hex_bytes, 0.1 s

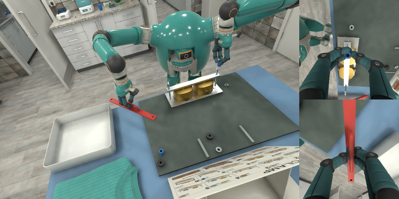R -200 555 549, -4 100 1, -54 -1 -84, 0, tips 0 1 142, 12 1 144, -12 1 144. L 270 491 708, -1 100 2, 23 2 -97, 5, tips 0 12 144, 12 -5 144, -12 -15 147. Base. Camera 686, -13 70 71, 98 18 0

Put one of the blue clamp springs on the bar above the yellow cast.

800800800800800800FFF800800800800800800800800800800800800800800800FFF8008408338007C08268007CD826800800800
